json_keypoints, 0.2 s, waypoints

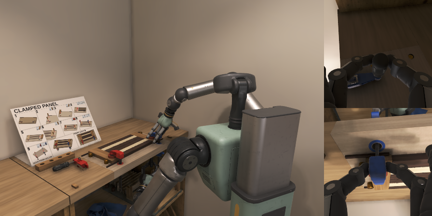R 547 137 915, 36 21 -91, -51 86 0, 18, tips 0 -19 144, 23 78 146, 0 17 145, -23 89 140. L 600 165 702, 61 -57 56, 68 73 0, 13, tips 0 19 145, 23 -91 138, 0 -11 144, -23 -91 138. Base. Camera -655 650 1413, 89 -39 -24, -40 -92 1
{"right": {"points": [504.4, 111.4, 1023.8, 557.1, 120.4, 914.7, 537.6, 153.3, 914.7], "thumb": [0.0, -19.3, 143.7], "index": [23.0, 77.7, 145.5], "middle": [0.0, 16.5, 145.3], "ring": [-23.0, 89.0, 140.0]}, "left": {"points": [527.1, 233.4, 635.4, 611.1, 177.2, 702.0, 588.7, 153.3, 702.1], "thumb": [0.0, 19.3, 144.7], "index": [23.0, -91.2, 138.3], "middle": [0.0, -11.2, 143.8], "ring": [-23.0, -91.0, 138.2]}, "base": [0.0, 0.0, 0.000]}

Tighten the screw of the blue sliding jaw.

{"right": {"points": [506.1, 111.0, 1021.6, 555.3, 125.9, 912.6, 543.4, 146.2, 912.5], "thumb": [0.0, 4.5, 132.4], "index": [23.0, 78.3, 144.8], "middle": [0.0, -17.8, 127.0], "ring": [-23.0, 89.9, 140.0]}, "left": {"points": [504.2, 204.2, 635.1, 600.7, 177.4, 701.9, 593.4, 158.5, 701.9], "thumb": [0.0, -6.5, 132.2], "index": [23.0, -84.1, 142.2], "middle": [0.0, 18.4, 127.8], "ring": [-23.0, -84.0, 142.1]}, "base": [0.1, -0.1, 0.000]}
